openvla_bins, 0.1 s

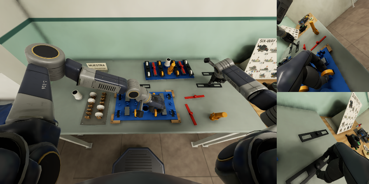R 526 -69 739, 0 57 82, 86 -41 29, 17, tips 15 24 125, 15 69 125, 6 43 75, -10 40 66, -21 39 60. L 102 113 601, 6 57 82, -100 3 5, 15, tips 15 -31 124, 20 -61 126, 4 -61 125, -13 -54 121, -28 -56 109. Base. Head 0 55. Camera 1446, 0 -57 -82

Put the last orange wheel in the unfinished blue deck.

129 130 132 128 128 128 28 128 129 128 128 127 128 128 128 128 128 128 128 128 128 128 126 121 120 128 128 128 96 128 133 128 128 123 127 128 122 128 128 119 128 128 122 128 128 128 128 128 128
